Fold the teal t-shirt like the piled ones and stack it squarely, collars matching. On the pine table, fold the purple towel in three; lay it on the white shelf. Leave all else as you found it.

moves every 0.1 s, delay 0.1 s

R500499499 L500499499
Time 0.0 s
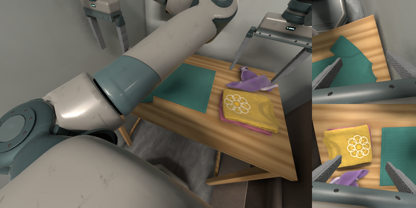C554 R585575337500600500418500557128e629518265 L455570366501600500417500556128e530529338 E535553

hold
R499500499 L500498499
Re500500502 L499496499e501499500
L499494499e502496499
Re501498502 L499492499e501494500
Re502498502 L499490499e501493500
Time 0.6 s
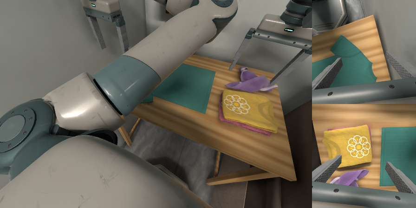C554 R585577337500600500418500557128e629519265 L455571366500600500417500556128e530529338 E535553

Re502497502 L500488499e501491500
Re502496502 L500486499e501490500
Re502495502 L500484499e501488500
Re502494502 L499483499e501486500
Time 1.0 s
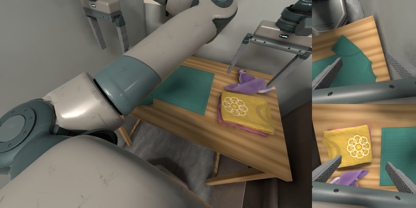C554 R585581337500600500418500557128e630522265 L455571366500600500417500556128e530529338 E535553

Re503493502 L499481499e500484500
Re503492502 L499480499e501482500
Re503492502 L499478499e501481500
R500500499e503491502 L500476499e501479500
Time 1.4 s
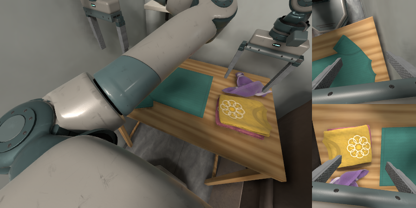C554 R585587337500600500418500557128e631525266 L455571366500600500417500556128e530529338 E535553

Re503491502 L500475499e501478500
Re503490502 L500474499e501477500
Re503490503 L499473499e501476500
Re502489503 L499472499e501475500
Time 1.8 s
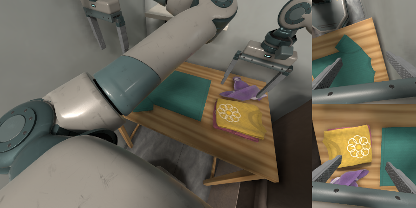C554 R585596337500600500418500557128e632530266 L455571366500600500417500556128e530529338 E535553

Re502489503 L499471499e501474500
Re502489503 L499471499e501473500
Re502489503 L499470499e501473500
Re501489503 L500469499e501473500
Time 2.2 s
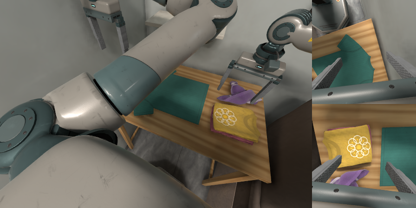C554 R585606337500600500418500557128e633535267 L455571366500600500417500556128e530529338 E535553

Re501489503 L500469499e501473500
Re501489503 L500469499e501472499
Re500489503 L499469499e501472499
Re500490503 L499469499e500473500
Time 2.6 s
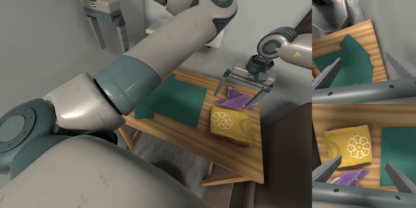C554 R585616337500600500418500557128e633541267 L455570366500600500417500556128e530529338 E535553

Re500490503 L499469499e500474500
Re500490502 L499470499e500474500
Re499490502 L499470499e500474500
Re499491502 L499472498e501475500
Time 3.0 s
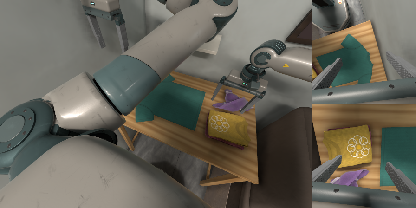C554 R585624337500600500418500557128e633545268 L455569366500600500417500556128e529528338 E535553

Re499490503 L500472498e501476500
Re499490503 L500473499e501476500
Re498490502 L500474499e501477500
Re498490502 L499476499e501477500
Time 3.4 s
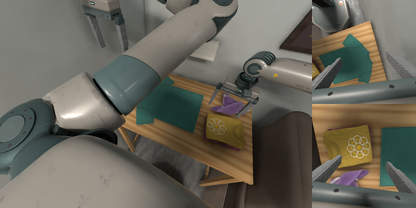C554 R585634337500600500418500557128e633551268 L455569366501600500417500556128e529528338 E535553

Re498490502 L499477499e501478500
Re498491502 L499478499e501479500
Re498492502 L499479499e501482500
Re498494502 L499481498e501484500
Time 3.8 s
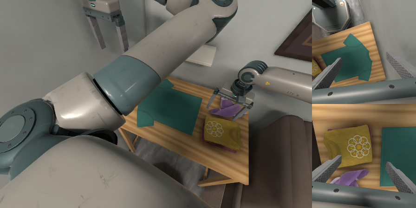C554 R585642337500600500418500557128e632556269 L455570366501600500417500556128e529529338 E535553

R499498499e498494502 L500482498e501486500
Re498495502 L500484499e501487500
R500498499 L500486499e501490500
L499488499e501492500
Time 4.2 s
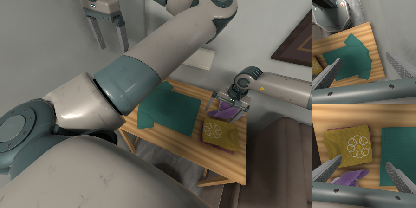C554 R585647337500600500418500557128e632559269 L455571366501600500417500556128e529529338 E535553

L499490499e501494500
L499491499e500494500
R499498499 L499493499
hold
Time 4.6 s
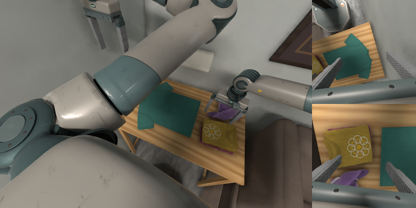C554 R585650337500600500418500557128e632560269 L455571366500600500417500556128e529529338 E535553

hold
hold
hold
E490501
E467502
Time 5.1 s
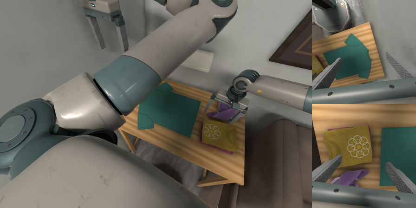C554 R584650338500600500417500556128e631560270 L453570366500600500417500556128e528529338 E534553

E440503
E425504
E432504
E456502
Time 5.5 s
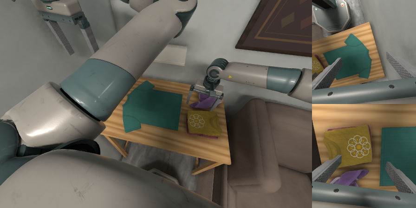C555 R552649357500600500405500532128e616560305 L419570349500600500405500531128e499528342 E519554

hold
hold
hold
hold
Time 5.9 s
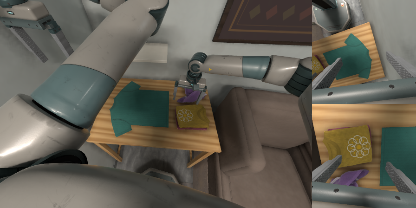C555 R543649361500600500403500524128e610560313 L411570343500600500403500524128e491528342 E514554

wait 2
R496505508503499499493 L502499501500500500493
R491510517506498499482 L503499504500500500482
R486517527509497499500 L505499508
R483520534511497498488 L506499510500500500488
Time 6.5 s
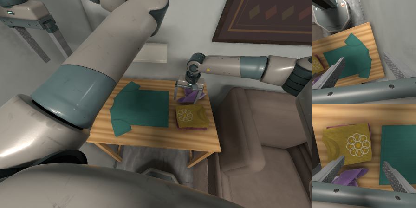C555 R541652364501600503403500523110e607562315 L411570344500600500403500524110e491529342 E514554

R480523539513497498500 L507498511
R479524543515497498486 L507498512500500500486
R478526545516496498500 L508498513
R477527548517495497486 L508498514501500500486
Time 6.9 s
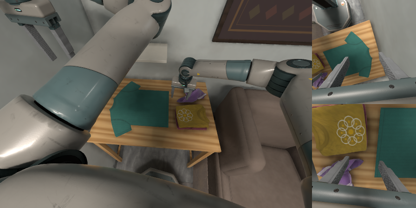C555 R535660378502598518402499520084e598568319 L414570348500600500403500524084e493530341 E514554

R476529549517495497500 L509498514
R476529550517495497488 L509498514500500500488
R476528548517496498500 L509498514e507499496
R477526547516496498489 L508498514500501500489e507495495
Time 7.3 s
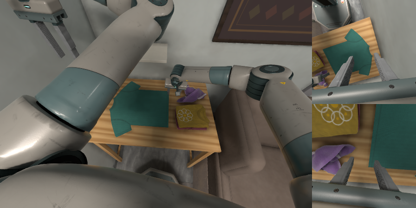C555 R527670394504593535401499514058e585576321 L416569353500600500403500524058e495531340 E514554

R479525543515496498500 L508498512e506497496
R481523540515496498493 L507498511501500500493e505500497
R483520535513496498500 L507498509
R486517529511497498500 L506499508
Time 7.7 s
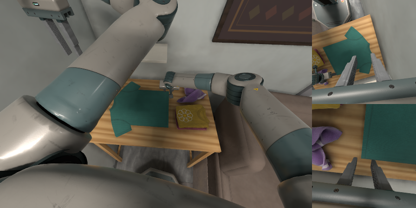C555 R520679409504586550400499509040e572585322 L419569358500600500403500524040e497530339 E514554

R491510519508498499500 L504499505
hold
hold
hold
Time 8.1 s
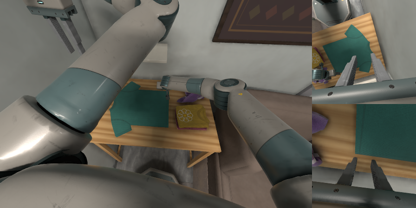C555 R517682415504582557400500507040e566588321 L420569360500600500403500524040e497531339 E514554

hold
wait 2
R501498498 L501498497
L501497497
hold
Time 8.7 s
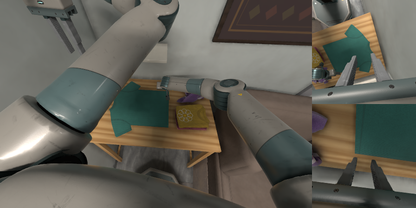C555 R517682415504582557400500507040e567588321 L420569360500600500403500524040e497530339 E514554

hold
hold
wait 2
L499498498500501501500
L498497497499503501500
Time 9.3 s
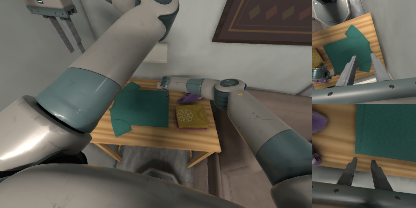C555 R517682415504582557400500507040e567588321 L420569360500600500403500524040e497530339 E514554

L497495496498506502500
L495492495498508503500
L493489494497510503500e497503503
L491487493496513504500
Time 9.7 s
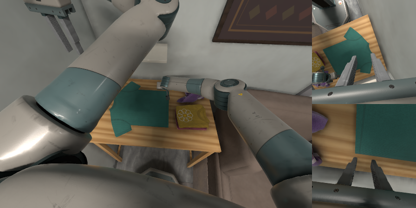C555 R517682415504582557400500507040e567588321 L418567359497600498405498532040e497530339 E514554

L489485493495515505500
L488483492494518505500e496501503
L487480490493520506500e495501503
L485477488492521506500e494502504
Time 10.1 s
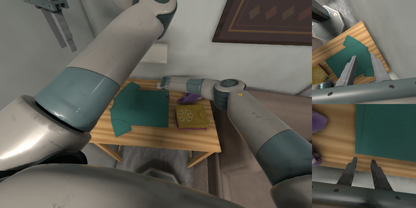C555 R517683415504582557400500507040e567588321 L414562356491599493414496550040e495530340 E514554

L484474487491523506500e494501504
L483471486489524506500e493500504
L483469485487526506500e493500504
L483467484485527506500e493500504
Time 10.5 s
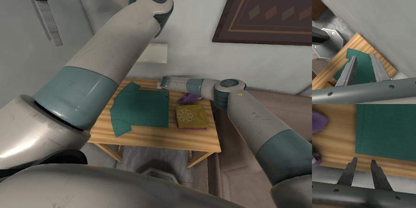C555 R517682415504582557400500507040e567588321 L409553352481597485431498573040e493529341 E514554

L484464483484527506500e491500505
L484462481482527505500e491500505
L485459480480527504500e492500504
L486457479478527503500e492500504
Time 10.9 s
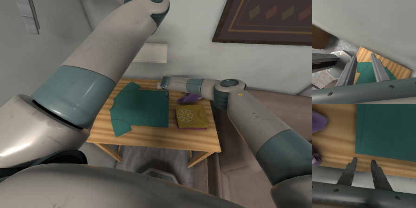C555 R517682415504582557400500507040e567588321 L403541347469591474457511590040e490528342 E514554

L488455479477527502500e490499505
L490454478475526501500e491501505
L492452478474525500500e491501505
L495451477473523499500e492501504
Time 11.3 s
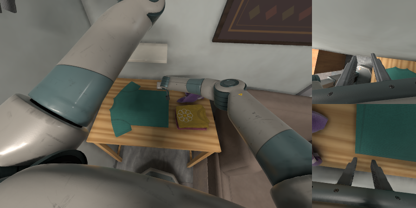C555 R517682415504582557400500507040e567588321 L399526340457582462486536592040e487527343 E514554

L497451477472521498500e491499504
L500451477472520496500e491500504
L503451478471518495500e490500505
L505451478471516494500e490501505
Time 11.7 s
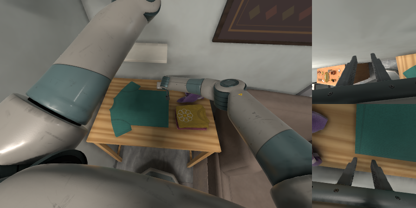C555 R517682415504582557400500507040e567588321 L399510333449569449509563577040e485526344 E514554

L507452479472514494500e490501505
L510454480473512493500e491501504
L512456481473510492500e491500504
L514458482474508491500e491500504
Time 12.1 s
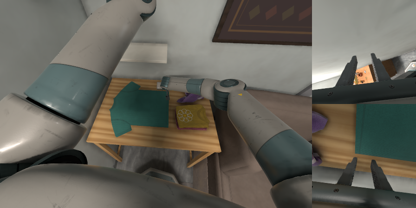C555 R517682415504582557400500507040e567588321 L401494327445555437525582551040e482525345 E514554

L514460483476506491500e492499503
L515463485477504491500e491500504
L516466486479503491500e493501503
L516469488481502492500e493501503
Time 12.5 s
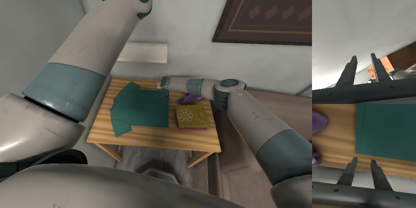C555 R517682415504582557400500507040e567588321 L406482323446543427537589525040e480525346 E514554

L516472489483502492500e495501502
L515476490485501493500e494501503
L514479491487500493500e495501502
L512482493489500494500e494501503
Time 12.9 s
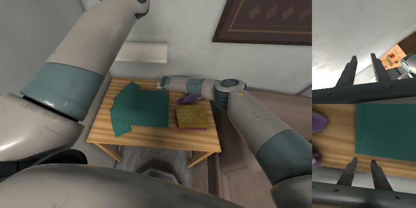C555 R517682415504582557400500507040e567588321 L411473320448534421545589508040e478524346 E514554

L510485494491499495500
L508489495493499496500
L506492496
L504495497497500499500
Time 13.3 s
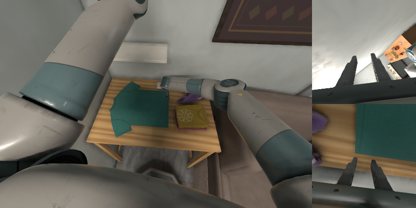C555 R517682415504582557400500507040e567588321 L413470319450529418550587501040e477524347 E514554

hold
hold
hold
hold
hold
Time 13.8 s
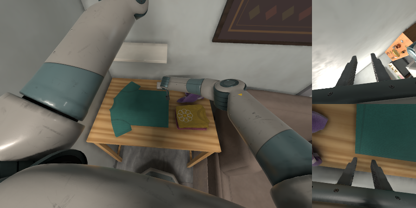C555 R517682415504582557400500507040e567588321 L414469319450528418550587499040e478524347 E514554

hold
L501499497
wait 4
L500499497500499501500
L499497496500498503500
L497494494499497506500
L496492492499495509500
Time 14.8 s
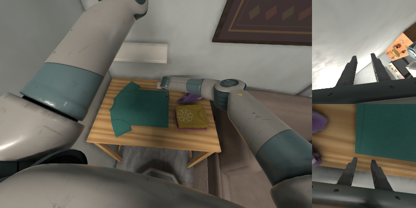C555 R517682415504582557400500507040e567588321 L413469318451527417549587500040e477525347 E514554

L495489491498494512500
L494486489497493514500
L494483488495492517500e483516509
L495480487494490520500e482518509
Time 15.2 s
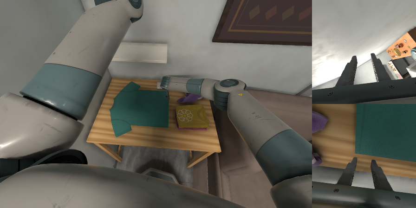C555 R517682415504582557400500507040e567588321 L411465315454518413536593500040e472529350 E514554

L497477487493489523500e478521510
L499474487491489525500e475523511
L503472488489489528500e473527511
L506469490487489530500e471530510
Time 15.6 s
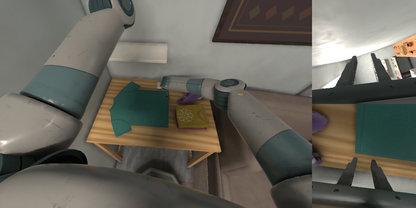C555 R517682415504582557400500507040e567588321 L410458312462499407510599495040e464535353 E514554

L510467493485490532500e467531510
L515465497483491533500e464533509
L520465501481491534500e462536507
L525465507478492534500e458536506
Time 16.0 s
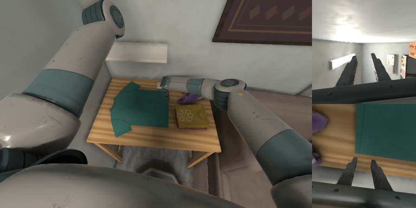C555 R517682415504582557400500507040e567588321 L412448310476476406480596480040e456543355 E514554

L529466515475493534500e457540503
L533469522472494534500e455539501
L536474530469496532500e452541498
L538478538467497531500e449540495
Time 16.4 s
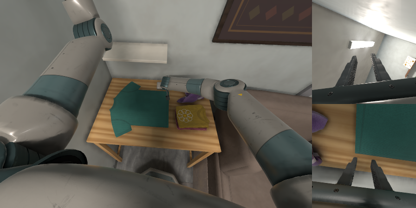C555 R517683415504582557400500507040e567588321 L423436315503443418446568450040e438557357 E514554

L538483545465498528500e446541491
L536491551463499525500e446539488
L534499557461500521500e445539484
L530507561461500517500e445536481
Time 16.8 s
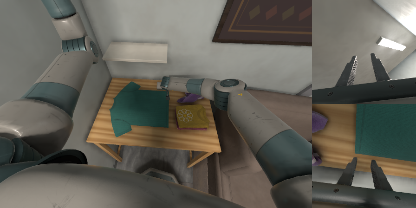C555 R517682415504582557400500507040e567588321 L433431329524422443432529432040e425567355 E514554

L525515563461501513500e443534477
L519522563461501509500e443531474
L513529561462502505500e444527471
L507536557464502501500e443524467
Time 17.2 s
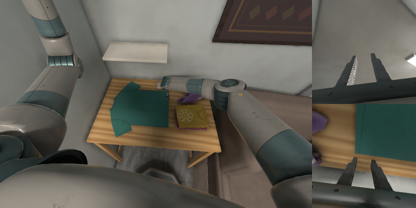C555 R517682415504582557400500507040e567588321 L443436353539409487430480431040e402580345 E514554

L501541551467502498500e443521464
L499499500499500500500
L500500500
hold
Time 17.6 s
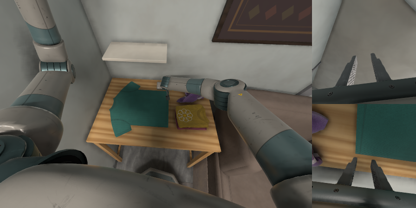C555 R517682415504582557400500507040e566588321 L443437357540408494430474433040e399581344 E514554

hold
L497499496501500500500
L500499497500500500500
L503499497
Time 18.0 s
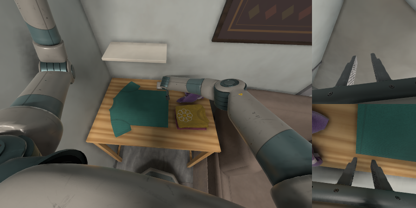C555 R517682415504582557400500507040e566588321 L443438357540408494430474434040e399581344 E514554

L507499497
L507499496
L499499498
L501505504498502499500
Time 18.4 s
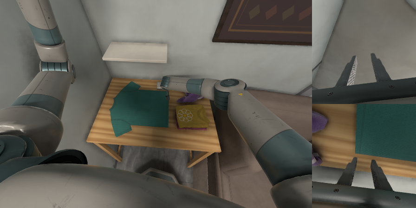C555 R517682416504582558400500507040e567588321 L446438357540408494430474434040e401581345 E514554

L506513511495505497500
L513520515492508494500
L517523516491509493500
L519524515490509493500
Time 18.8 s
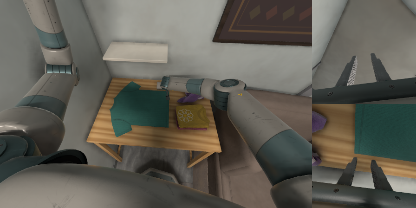C555 R517682415504582557400500507040e567588321 L447441360537407497426473438040e405585345 E514554

L517525515490509493500
R500498498 L514526516490508493500
L512527516490508493500
L512528516489508493500
